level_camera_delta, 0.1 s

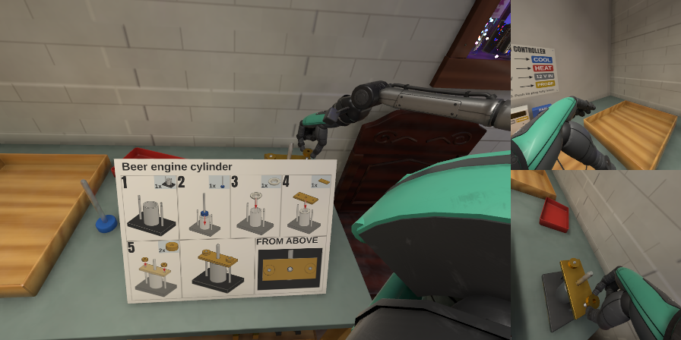R 172 392 545, 1 100 -1, -66 2 75, 11, tips 15 29 124, 16 65 125, 7 45 63, -10 42 56, -22 42 51. L -479 351 85, -9 67 73, 87 41 -27, 96, tips 15 12 123, 21 -106 124, 4 -106 125, -13 -107 122, -28 -104 102. Base. Head -41 37. Camera 555, 4 66 75, 100 -6 0

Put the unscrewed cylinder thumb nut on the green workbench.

R500468502500500500489t501512497i501488497m500499500r499500501l500500500 L500500500 B500500500
